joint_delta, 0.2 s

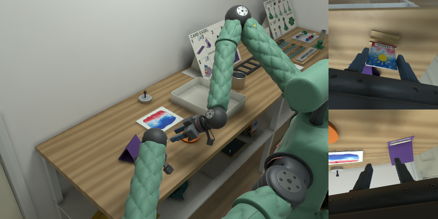R joints 124 16 -113 140 -129 75 -61, 548 99 104, 74 22 -63, -28 96 0, 51. L joints 108 79 -97 141 91 -83 40, 524 329 84, 24 -10 -97, 37 93 0, 64. Torso joints 457. Base. Camera 5 981 966, 46 -67 -58, -82 -57 1

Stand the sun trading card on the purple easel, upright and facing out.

L521487526485551463523497 B500500500
